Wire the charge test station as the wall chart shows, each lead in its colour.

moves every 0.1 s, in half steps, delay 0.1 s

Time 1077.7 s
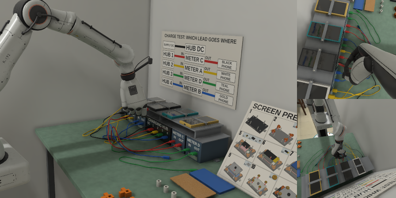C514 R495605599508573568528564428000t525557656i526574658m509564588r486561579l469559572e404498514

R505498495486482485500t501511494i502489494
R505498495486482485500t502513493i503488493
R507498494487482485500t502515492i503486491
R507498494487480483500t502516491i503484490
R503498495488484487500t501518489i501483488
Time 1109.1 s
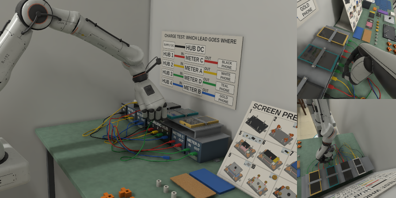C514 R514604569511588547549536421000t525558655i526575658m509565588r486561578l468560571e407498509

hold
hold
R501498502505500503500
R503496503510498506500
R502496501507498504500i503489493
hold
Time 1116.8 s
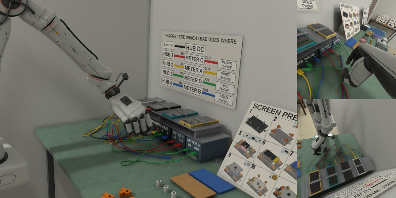C514 R496613543521595523573500432005t524548654i525586657m509562605r486557594l470556584e391488499

R532530539498470501500
R538538547500464500500
R535534544502466499500
R530534539502470499500
R524536533502478499500
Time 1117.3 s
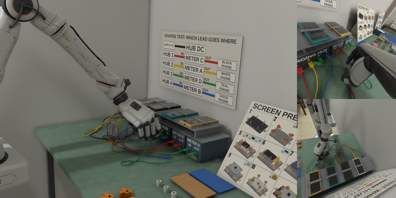C514 R504622553513595527589501454004t524548654i525586657m509562605r486557594l470556585e401494504

R515534523501486498500
R507526510
R501512504
hold
hold
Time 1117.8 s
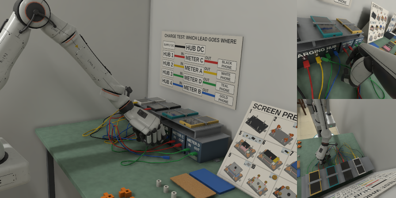C514 R507629558511595528593500462004t524548654i525586657m509562605r486557594l470556585e406497507

hold
Rt500502500i500498500
R499500498t500504500i500496500
R499500496
Rt500503500i500496500
Rt500503500i501496500
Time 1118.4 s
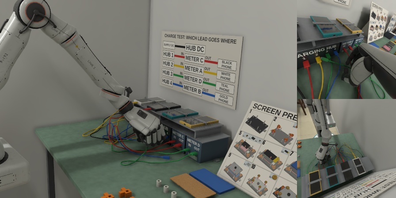C514 R507630558511595528593500462000t524552654i526583657m509561605r486557594l470556585e406497507

Ri501496500
Rt500503500i501496500
Rt500503500i500496500
Rt500503500i500496500
Rt500504500i500495499
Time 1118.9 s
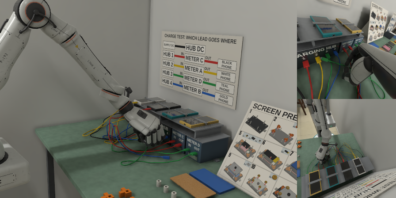C514 R507630558512595528593500462000t524555655i527578657m509562605r486557594l470556585e406497507

Rt500504500i500495499
Rt500505499i501495498
Rt500501499i500498499
Rt501508496i502491495m500500498r500501498l501500498
Rt502514492i503484491m500500495r500500496l501500496
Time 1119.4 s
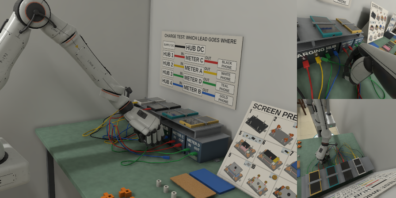C514 R507630558512595528592500462000t524557656i526577658m509562605r486557594l470556585e406497507

Rt503519489i504481488r500500496
Rm500500495r500500496l501501496
R499498498m500500496r500500496l501501496
R499496498m500500496r500501496
R499486496m500500496r500501496l500501497
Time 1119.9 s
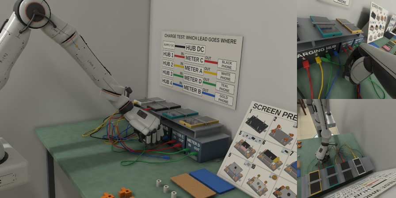C514 R507630558512595528593500462000t524558654i526574657m509562598r486557588l470557579e406497507

R496472495m500500496r500501496l500501497
R493458490500504500500m500500496r500501496l500501497
R491450482500508500500m500500496r500501496l500501497
R490450472500512500500m500501497l500501497
R487452462500518500500m500501497r499502498
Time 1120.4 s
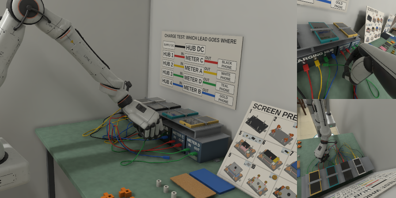C514 R506621556513595528591500459000t524558654i526574657m509562592r486558582l469558574e401493504

R487456460500520500500m500502498
R487456462500520500500r499502499
R488462464499518502500r500502499
R488470470499514502500
R493482483498508501500
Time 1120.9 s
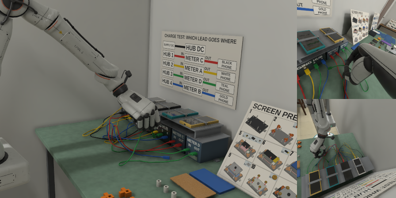C514 R503609545518595526582500443000t524559654i526574657m509564589r486561580l469559572e391488497

hold
hold
hold
hold
R500496479500506500500
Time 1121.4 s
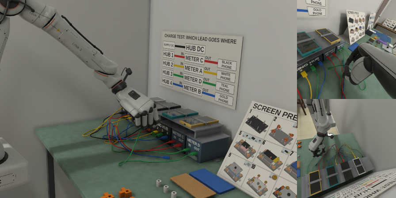C514 R503607544518595525581500441000t524559654i526574657m509564589r486561579l469559572e391488497

R501492458502512499500
R501488444502516499500
R503488435500520500500
R505494428500522500500
R509498427500520500500
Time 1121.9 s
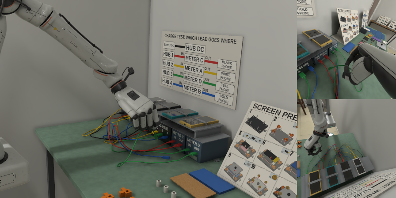C514 R504605532521595523573500432000t524559654i526574657m509564589r486561579l469559572e389487494

R514504430498518501500
R517510433498518501500
R521518434500516500500
R521522436500516500500
R516530439498516499500
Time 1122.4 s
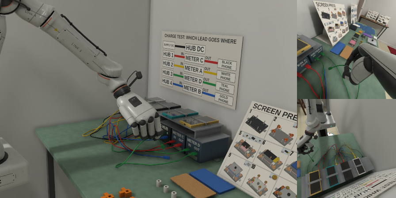C514 R509608511524595520559502420000t524559654i526574657m509564589r486561579l469559572e393487491

R508538446498516499500
R492548457498512499500
R480556464
R468558474499504498500
R462556477500506500500
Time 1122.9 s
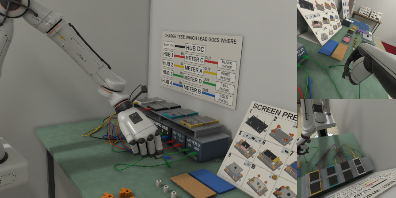C514 R509620499526595516551501414000t524559654i526574657m509564589r486561579l469559572e398489491

R461550478
R461544480
R466536483500502500500
R473526487
R485514492
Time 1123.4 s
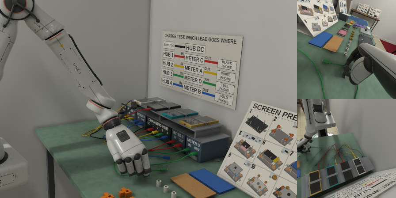C514 R499633493527595516549501413000t524559654i526574657m509564589r486561579l469559572e401491492

hold
hold
hold
hold
Rt502512493i502489492m500500503r500499502l501499502
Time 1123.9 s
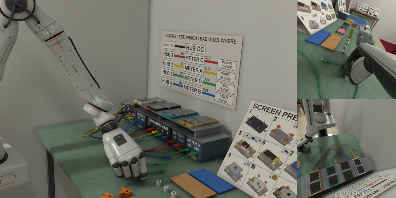C514 R497635492527595516548501412000t524559654i526574657m509564589r486561579l469559572e402491492

Rt501500498i500501497m500499506r500499506l501498507
Rt500492500i499509499m500498513r500495510l501497511
Rt500490501i499510501m500499508r500497511
Rt500491501i499508501l500499506
Rt500496501i499503501m500500503r500500503
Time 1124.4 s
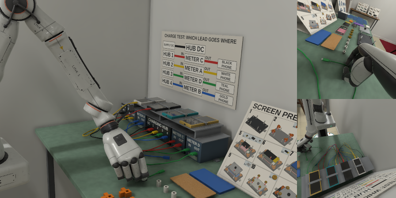C514 R497635492527595516548501412001t524551654i526584657m509562600r486556591l470556583e402491492

Rt500499500i500499500r500501502
R500496500t500501500i500499500m499500503
R503486503m499500503l501500500
R510474506
R520474513498496501500m500500502
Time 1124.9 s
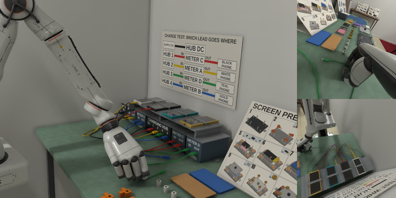C514 R498633493527595516548501412003t524549655i525585657m509562604r486557594l470556585e401491492

R529480521497492503500
R529488523497492503500
R526490520497492503500
R513494511499494502500
hold
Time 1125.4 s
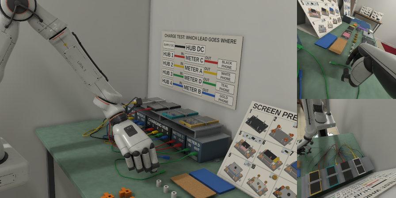C514 R505629498523596514554500416003t524549655i525585657m509561605r486557594l470556585e402491493

hold
R518508505501488498500
R538516510502476499500
R540520510500474500500
R534520509499478498500
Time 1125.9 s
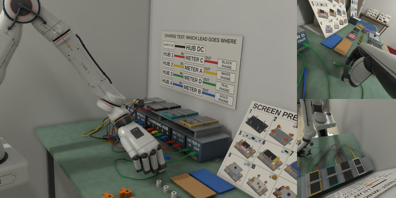C514 R511632500521596518565500424003t524549655i525585657m509561605r486557594l470556585e407494492

R518520505
R506518500
R498510501502500499500
hold
hold
